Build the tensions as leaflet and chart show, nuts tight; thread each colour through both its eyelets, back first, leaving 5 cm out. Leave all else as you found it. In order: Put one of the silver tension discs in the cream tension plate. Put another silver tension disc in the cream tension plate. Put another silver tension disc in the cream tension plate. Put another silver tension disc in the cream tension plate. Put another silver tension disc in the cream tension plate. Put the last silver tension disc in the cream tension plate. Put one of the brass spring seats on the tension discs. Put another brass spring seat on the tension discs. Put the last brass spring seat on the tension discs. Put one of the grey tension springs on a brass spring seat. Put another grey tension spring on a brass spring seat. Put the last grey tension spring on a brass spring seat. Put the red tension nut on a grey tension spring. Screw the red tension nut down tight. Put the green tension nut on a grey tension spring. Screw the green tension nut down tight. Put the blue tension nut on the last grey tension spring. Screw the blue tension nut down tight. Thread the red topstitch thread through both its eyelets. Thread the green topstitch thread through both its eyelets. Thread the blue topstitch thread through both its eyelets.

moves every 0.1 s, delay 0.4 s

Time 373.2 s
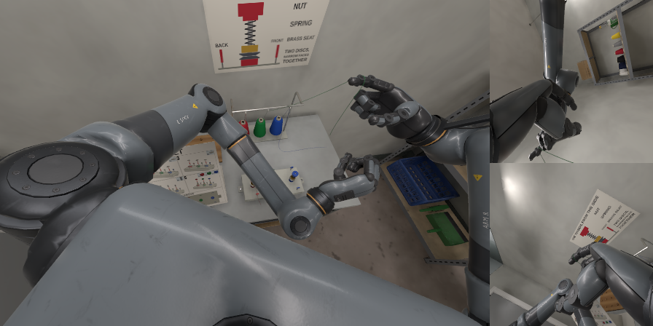C562 R559557312404480482481500598050t517501624i528592625m506544575r487540567e610598212 L572591300540502592424557532014t517475624i525433625m506456575r487460566e476575325 E522562

hold
hold
hold
hold
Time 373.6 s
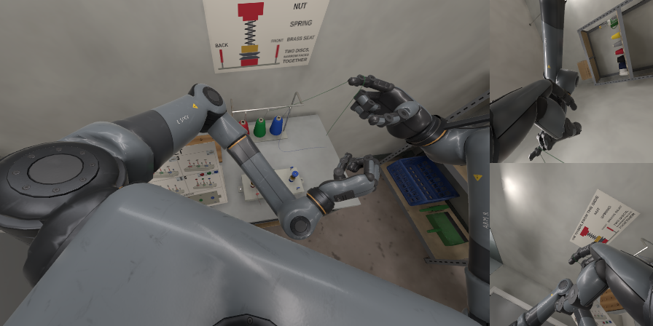C562 R559557312404480482481500598050t517501624i528592625m506544575r487540567e610598212 L572591300540502592424557532014t517475624i525433625m506456575r487460566e476575325 E522562

hold
hold
hold
hold
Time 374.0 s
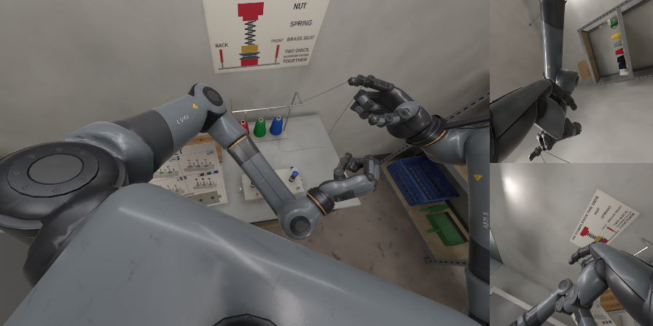C562 R559557312404480482481500598050t517501624i528592625m506544575r487540567e610598212 L572591300540502592424557532014t517475624i525433625m506456575r487460566e476575325 E522562

hold
hold
hold
hold
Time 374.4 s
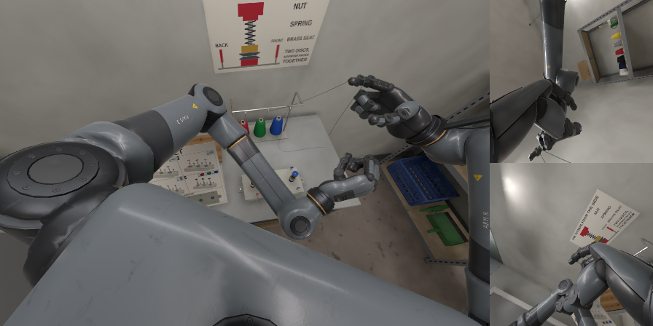C562 R559557312404480482481500598050t517501624i528592625m506544575r487540567e610598212 L572591300540502592424557532014t517475624i525433625m506456575r487460566e476575325 E522562

hold
hold
hold
hold
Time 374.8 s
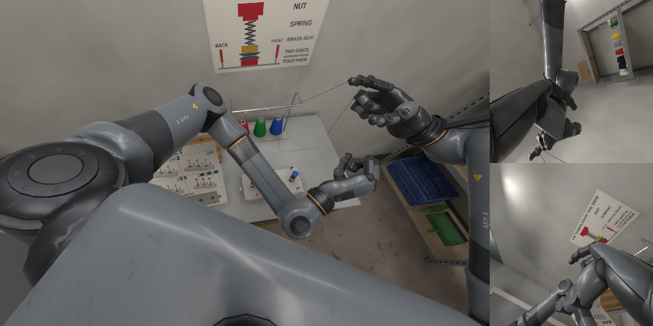C562 R559557312404480482481500598050t517501624i528592625m506544575r487540567e610598212 L572591300540502592424557532014t517475624i525433625m506456575r487460566e476575325 E522562

hold
hold
hold
hold
